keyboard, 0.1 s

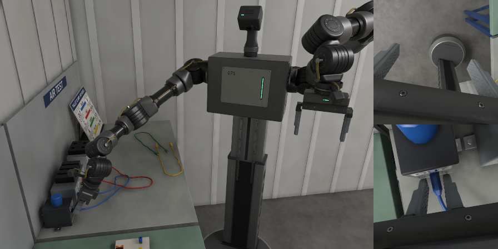R -443 752 951, -51 86 -8, -15 0 99, 24. L 378 338 758, 0 100 0, -92 0 38, 110. Base. Camera 1710, 0 38 93, 100 0 0

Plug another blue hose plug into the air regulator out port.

R> z4
